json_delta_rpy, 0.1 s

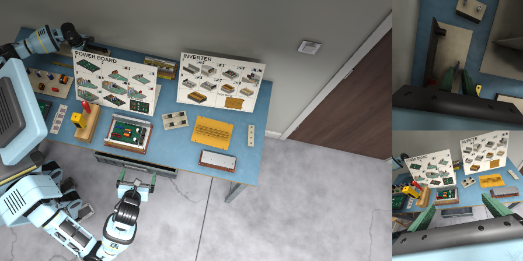R 428 -413 378, 58 58 -57, 71 -71 1, 110. L 612 380 39, 16 -19 -97, -77 -63 0, 20. Base. Camera 347 -743 1738, 26 23 -94, 78 -62 6

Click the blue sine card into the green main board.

{"left": {"position": {"x": -0.1, "y": -0.3, "z": -0.4}}}
